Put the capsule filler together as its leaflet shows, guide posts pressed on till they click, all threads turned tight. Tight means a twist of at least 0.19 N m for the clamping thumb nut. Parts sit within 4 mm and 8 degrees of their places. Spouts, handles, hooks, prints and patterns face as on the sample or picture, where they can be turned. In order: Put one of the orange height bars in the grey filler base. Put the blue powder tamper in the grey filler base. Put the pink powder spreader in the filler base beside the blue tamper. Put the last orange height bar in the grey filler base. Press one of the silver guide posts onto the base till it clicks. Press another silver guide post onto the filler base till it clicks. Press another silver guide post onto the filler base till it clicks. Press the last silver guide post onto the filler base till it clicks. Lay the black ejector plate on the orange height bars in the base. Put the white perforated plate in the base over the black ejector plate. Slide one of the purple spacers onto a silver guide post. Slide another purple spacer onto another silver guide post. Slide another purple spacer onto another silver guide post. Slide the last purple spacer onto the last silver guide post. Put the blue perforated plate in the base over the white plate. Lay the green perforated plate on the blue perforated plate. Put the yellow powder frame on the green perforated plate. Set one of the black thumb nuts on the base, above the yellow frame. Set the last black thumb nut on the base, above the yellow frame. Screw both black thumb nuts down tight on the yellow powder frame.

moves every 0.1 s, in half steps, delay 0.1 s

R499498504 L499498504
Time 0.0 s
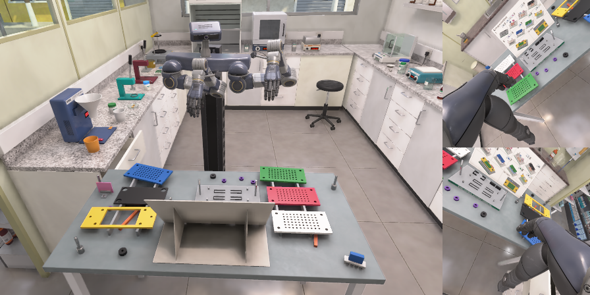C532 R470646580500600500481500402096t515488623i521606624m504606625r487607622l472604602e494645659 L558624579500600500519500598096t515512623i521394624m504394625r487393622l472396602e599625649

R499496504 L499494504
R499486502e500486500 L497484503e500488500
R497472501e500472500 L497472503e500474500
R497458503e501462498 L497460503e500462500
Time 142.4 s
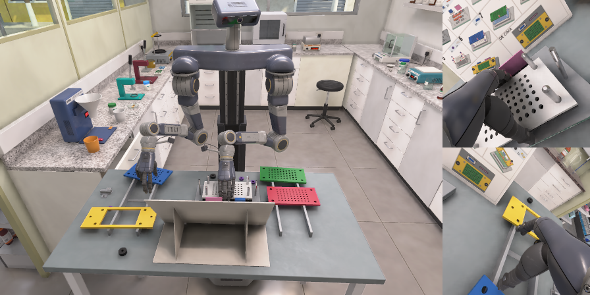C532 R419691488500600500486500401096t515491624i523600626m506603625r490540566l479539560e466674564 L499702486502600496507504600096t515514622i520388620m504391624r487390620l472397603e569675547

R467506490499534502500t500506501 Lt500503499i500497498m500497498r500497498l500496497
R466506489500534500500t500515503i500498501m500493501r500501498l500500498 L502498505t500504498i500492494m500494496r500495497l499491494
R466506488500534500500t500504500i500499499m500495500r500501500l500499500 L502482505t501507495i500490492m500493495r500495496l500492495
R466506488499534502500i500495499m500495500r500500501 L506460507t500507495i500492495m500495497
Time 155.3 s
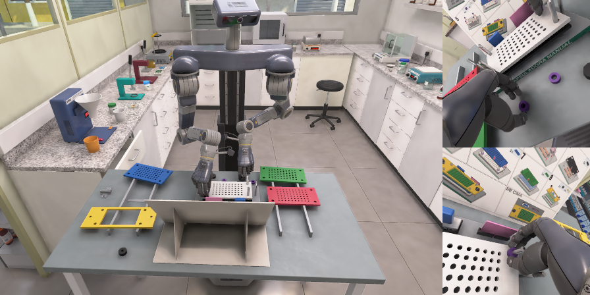C532 R481696476503600498462499407016t515530625i524560626m506562626r490543556l478542551e453674565 L522708518500600501503499600034t515477625i523428626m506429625r490460566l478461560e583653597

Rt500490500i500511499m500509500r500498504l501498502 L500512500
Ri500509500l500499503
Rt501491500i500506500r500498507l501498506 L502502501500500500500i501499500
Ri500501500m501504500r500500504 Lt500495500i501505500m500505500
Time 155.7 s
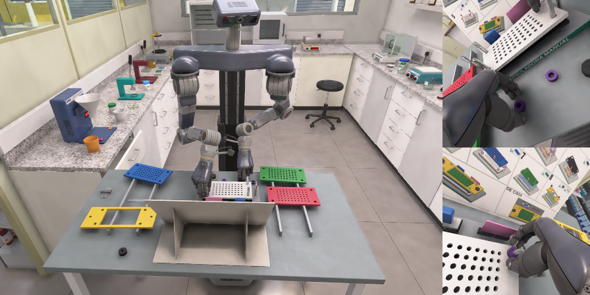C532 R481696476503600498462499407031t515524624i524569626m506570625r490541559l478540553e453674565 L522709518500600500504500600033t515478625i523429626m506429625r490460566l478461560e583653597

Rm501500500r500500504l500500503 Li500506500
Rt500497500m500498500r500500502l500500502 Lt500494500i500506500m500505500
Rr500500502l500500502 Lt500494500i500507500m500505500
Rt500498500r500500502 Lt500494500i500506500m500505500
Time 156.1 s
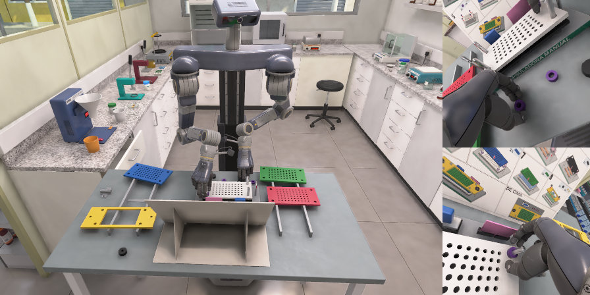C532 R481696476503600498462499407033t515522624i524569626m506570625r490541564l478540558e453674565 L522709518500600500504500600025t515475625i524435626m506434625r490460566l478461560e583653597

Lt500493500i500507500m500505500
Rt500499500i500498499m500499499r500499501 Lt500492499i500507499m500506499
Rt500505500i499496499m500496499r500499500 Lt500492499m500505500
Rt500510499i499495499m500494498r500500497l501500497 L502504501t500495499i499502499m500501500
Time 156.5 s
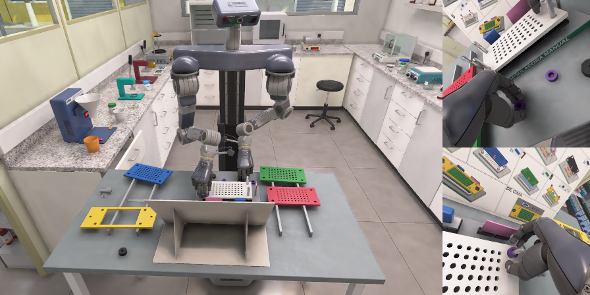C532 R481696476503600498462499407033t515522624i524568625m506570625r490541566l478540559e453674565 L522709518500600501504499600016t515472625i524442626m506440625r490460566l478461560e583653597

Rt501511498i499495499 Lt500491498i499503499m500501499l501500499
Rr500500497 Lt501487496i498505498m500503497r500500497l501500497
Rt500501500i501500500m500496499r500500497l501500498 Lt501484495i499507497m500505497
Rt499493502i501506501m500501500r500500502l500499502 Lm500506498r500500497l501500497
